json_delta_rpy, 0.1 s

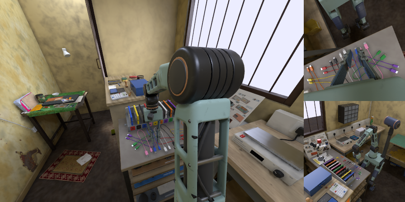R 381 -37 927, -30 0 -95, 16 99 -5, 20. Base. Camera 7 106 1391, 83 -27 -48, -31 -95 0

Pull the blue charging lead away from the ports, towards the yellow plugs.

{"arm": {"position": {"x": -2.1, "y": -0.5, "z": -4.4}, "rotation": {"roll": 0.6, "pitch": 0.1, "yaw": 1.8}}}
